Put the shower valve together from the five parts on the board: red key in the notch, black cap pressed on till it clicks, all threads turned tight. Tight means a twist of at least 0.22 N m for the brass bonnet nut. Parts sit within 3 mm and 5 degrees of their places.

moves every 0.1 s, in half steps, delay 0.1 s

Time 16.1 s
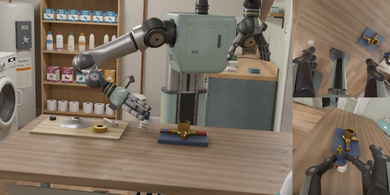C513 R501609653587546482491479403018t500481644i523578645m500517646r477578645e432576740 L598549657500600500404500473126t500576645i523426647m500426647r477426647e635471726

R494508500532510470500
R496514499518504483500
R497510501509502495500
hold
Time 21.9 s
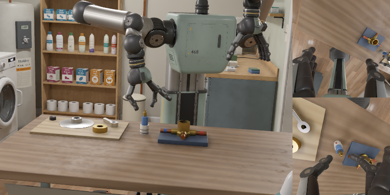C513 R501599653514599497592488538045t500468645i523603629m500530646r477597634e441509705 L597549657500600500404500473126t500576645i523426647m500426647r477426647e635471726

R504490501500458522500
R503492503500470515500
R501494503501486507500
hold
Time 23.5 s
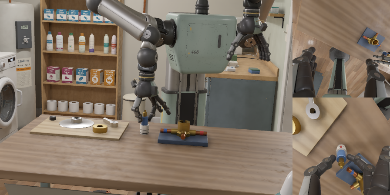C513 R503612651500600500578500563026t500479645i523601631m500522646r477602629e452505694 L598549657500600500404500473126t500576645i523426647m500426647r477426647e635471726

Rt500502499m500497499
Rt500512495i500499500m500480493r500499501
Rt500522490i500497502m500465483r500497503
Rt500529485i500494504m500458475r500494505
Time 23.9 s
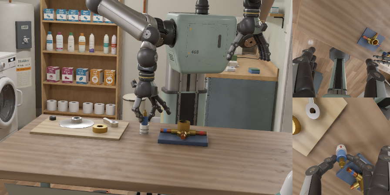C513 R503612651500600500578500563019t500482644i523599633m500519645r477602629e452505694 L598549657500600500404500473126t500576645i523426647m500426647r477426647e635471726

Ri500495504m500460476r500494505
R501494503i500497502m500461477r500494505
R504474501497506501500t500526486i500498501m500462478r500494505
R511450500497516501500t500526487m500462479r500493505
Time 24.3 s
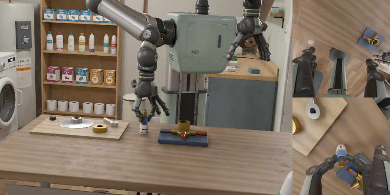C513 R503610651500600500579501562017t500483644i523589640m500518645r477595636e452504695 L598549657500600500404500473126t500576645i523426647m500426647r477426647e635471726

R535432493500532500500t500525487m500463479r500493504
R563424482500548500500i500503498r500493504
R594436469500558500500t500525488r500493504
R615454462500562500500r500493504e595472446
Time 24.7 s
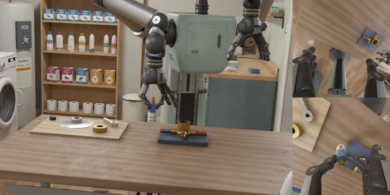C513 R515596647500600499594501533017t500483644i523586642m500518645r477586641e462495691 L597549658500600500404500473126t500576645i523426647m500426647r477426647e635471726

R616468463500560500500i500503498m500463480r500493504
R604472467500554500500r500494503
R572486477499540497500
R543502489499524497500
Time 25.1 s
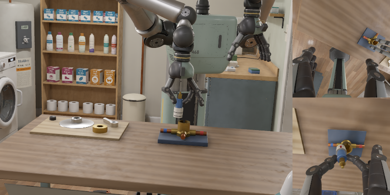C513 R537591639499600500600501495017t500483644i523586642m500518646r477579645e480492682 L598549657500600500404500473126t500576645i523426647m500426647r477426647e635471726

R519506497
R504500500498502499500t500524489m500464480
hold
hold
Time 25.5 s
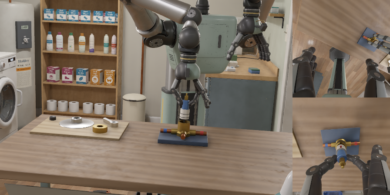C513 R539592638500600499599500490017t500483644i523586642m500518646r477578645e482493681 L597549657500600500404500473126t500576645i523426647m500426647r477426647e635471726

hold
R499502502502500494500
R496506499506498491500
R496508500505498493500t500523489m500465481
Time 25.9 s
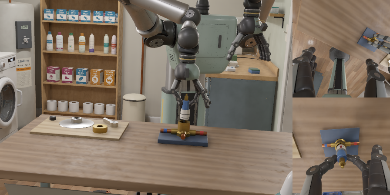C513 R539593638503600501599497490017t500483644i523586642m500518646r477578645e480494681 L598549657500600500404500473126t500576645i523426647m500426647r477426647e635471726

R499508502
R501510503
R503508503
R503508503
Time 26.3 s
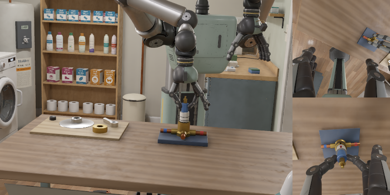C513 R539595638505600502599496491018t500483644i523586642m500518646r477578645e479495680 L598549657500600500404500473126t500576645i523426647m500426647r477426647e635471726

R501510503
R501512503
R501510503
R501508503
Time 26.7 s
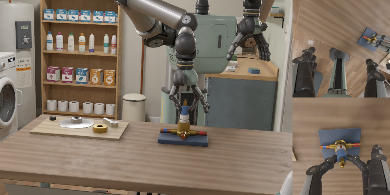C513 R539598638504600502599496491018t500483644i523586642m500518646r477578645e480497679 L597549657500600500404500473126t500576645i523426647m500426647r477426647e635471726

R501508503
R501508503
R501508503
R501510503
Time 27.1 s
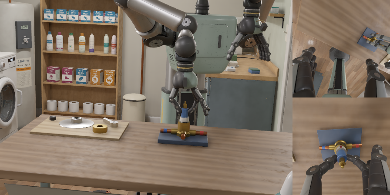C513 R539600638505600502599496491018t500483644i523586642m500518646r477578645e480498679 L598549657500600500404500473126t500576645i523426647m500426647r477426647e635471726

R500510504
R500510504
R501508503
R502508501
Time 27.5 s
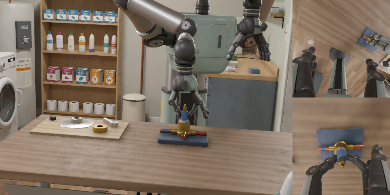C513 R538603638505600502599496491018t500483644i523586642m500518646r477578645e480499678 L598549657500600500404500473126t500576645i523426647m500426647r477426647e635471726

R502508501
R503508503
R501498503
hold
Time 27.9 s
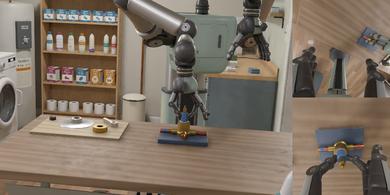C513 R539604638505600502599496491018t500483644i523586642m500518646r477578645e480499678 L598549658500600500404500473126t500576645i523426647m500426647r477426647e635471726

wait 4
Rt500520491m500468484
Rt500509496i500501499m500485494
Rt500499500i500501500m500499500
Rm500501500
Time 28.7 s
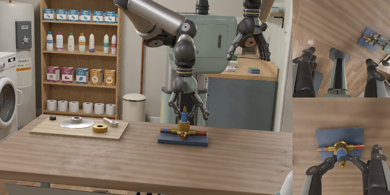C513 R539604638505600502599496491020t500482644i523585643m500519646r477578645e480499678 L598549657500600500404500473126t500576645i523426647m500426647r477426647e635471726

Ri500501499
R501496503t500499500
R502488505499500502500t500498500m500501500r500502499
R502478505t500493500i500503499m500505500r500506497
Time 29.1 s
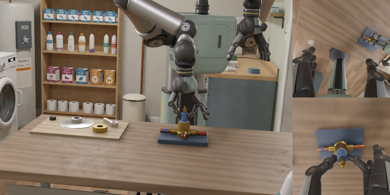C513 R538604638504600502599496491023t500481644i523586642m500521646r477578645e480499678 L598549657500600500404500473126t500576645i523426647m500426647r477426647e635471726

R503462503499498502500t500488500i500510493m500510500r500514492
R499444502499496502500t500487500i500510493m500512500r500516490
R490426504499496502500t500487500i500509493m500512500r500515490
R473422508499494502500t500487500i500507495m500512500r500510493
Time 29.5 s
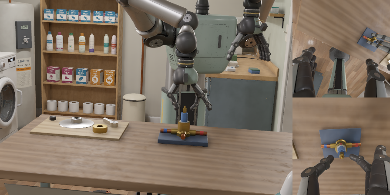C513 R538594638503600501600497493044t500470644i523593637m500531646r477592637e480495680 L598549657500600500404500473126t500576645i523426647m500426647r477426647e635471726

R435456511499492502500t500487500m500512500r500507494
R400498513499492502500i500504496r500504496
R382524515499490502500i500505496m500504500r500503497e418528532
R380532514499490502500
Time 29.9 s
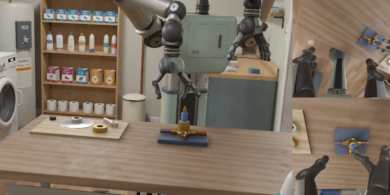C513 R519589640502600501600498500069t500456644i523600632m500543646r477601630e465493690 L598549657500600500404500473126t500576645i523426647m500426647r477426647e635471726

R382534515499490502500
R386532514499490504500e440520542
R384532516499492504500e445522545
R382532515499492502500e445528545
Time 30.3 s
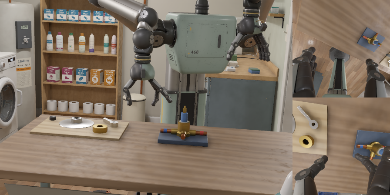C513 R492596643501600500600499507071t500455644i523602629m500543646r477602629e450499700 L598549657500600500404500473126t500576645i523426647m500426647r477426647e635471726

R382534515499490502500e452524543
R386534514499490502500e459524542
R396536512499492502500
R414538510499494502500
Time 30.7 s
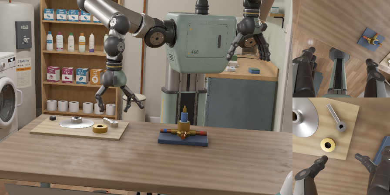C513 R470603645501600500599499513071t500455644i523602629m500543646r477602629e441504708 L597549657500600500404500473126t500576645i523426647m500426647r477426647e635471726

R445538508499496502500
R476536505499496502500
R495520502
hold
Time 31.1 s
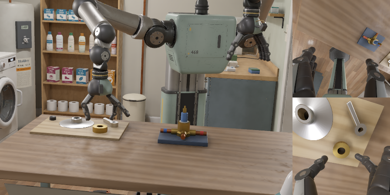C513 R459612646500600500599500517071t500455644i523602629m500543646r477602629e437511712 L598549657500600500404500473126t500576645i523426647m500426647r477426647e635471726

hold
hold
R501516507t500502500m500498500
R501534507t500505500m500493500r500500501
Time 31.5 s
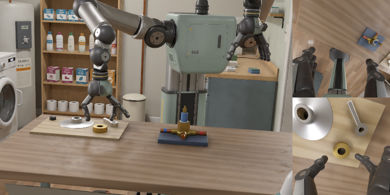C513 R460612646500600500599500517071t500455644i523602629m500543646r477602629e437511712 L598549657500600500404500473126t500576645i523426647m500426647r477426647e635471726

R501540507t500516499i500497503m500477497r500498502
R502536505t500503500i500500499m500498500r500500501
R503520503t500503501i500501499m500501501
Rt500507500i500501499m500490499
